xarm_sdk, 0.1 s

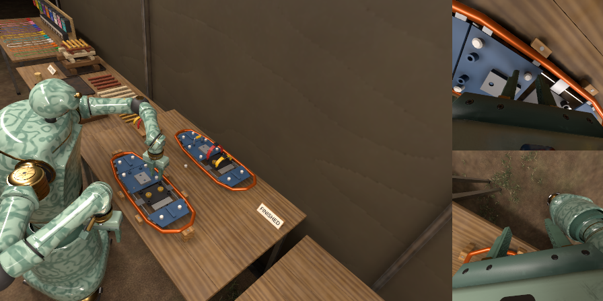R 359 -372 952, 0 -1 -100, -99 13 0, 66. L 504 6 876, 0 0 -100, 84 -54 0, 33. Base. Camera 572 -970 1829, 19 76 -62, 98 -15 12
right.set_servo_cartesian([358.6, -372.2, 951.6, -179.9, -0.3, -97.6])
right.set_gripper_position(509)
left.set_servo_cartesian([504.1, 6.2, 876.2, -179.9, 0.0, 57.3])
left.set_gripper_position(259)
base.move(0.0, 0.0, 0.0)

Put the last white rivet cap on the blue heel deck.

right.set_servo_cartesian([358.3, -371.9, 951.9, -179.9, -0.3, -97.6])
left.set_servo_cartesian([509.4, 11.0, 890.9, -179.9, 0.1, 57.3])
base.move(0.0, 0.2, 0.0)
